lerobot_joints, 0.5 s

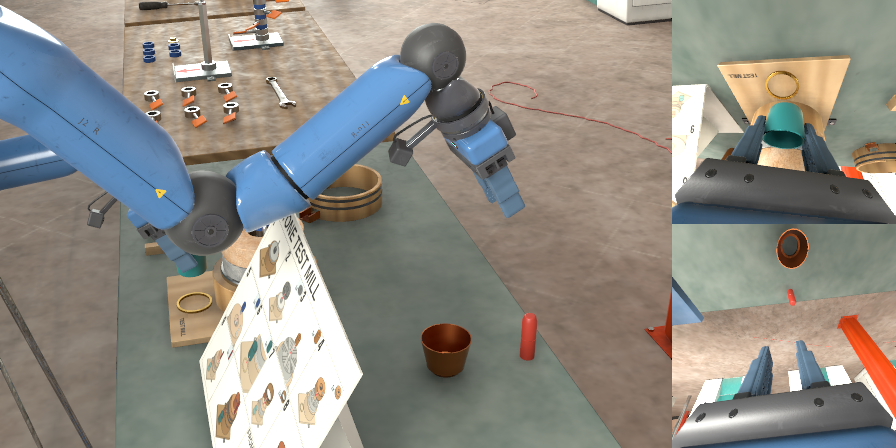R joints 10 32 92 0 -98 0, 678 -321 297, 44 -8 -89, 17 98 0, 35. L joints -23 -23 122 3 -70 -7, 367 82 103, 42 -23 -88, 49 87 1, 50. Torso joints 829. Base. Camera 48 -1128 805, 38 79 -47, 89 -45 -4
{"right_j1.pos": 10.1, "right_j2.pos": 32.2, "right_j3.pos": 92.4, "right_j4.pos": 0.0, "right_j5.pos": -97.8, "right_j6.pos": -0.1, "right_grip.pos": 37, "left_j1.pos": -23.1, "left_j2.pos": -23.4, "left_j3.pos": 122.4, "left_j4.pos": 2.7, "left_j5.pos": -70.5, "left_j6.pos": -7.0, "left_grip.pos": 53, "t1.pos": 829.1, "forward.pos": 0.0, "left.pos": 0.0, "turn_left.pos": 0.0}

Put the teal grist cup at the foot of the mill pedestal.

{"right_j1.pos": 10.1, "right_j2.pos": 32.1, "right_j3.pos": 92.5, "right_j4.pos": 0.0, "right_j5.pos": -97.8, "right_j6.pos": -0.1, "right_grip.pos": 37, "left_j1.pos": -25.1, "left_j2.pos": -23.6, "left_j3.pos": 114.2, "left_j4.pos": 2.7, "left_j5.pos": -61.7, "left_j6.pos": -6.1, "left_grip.pos": 49, "t1.pos": 829.2, "forward.pos": -0.1, "left.pos": 0.0, "turn_left.pos": 0.0}
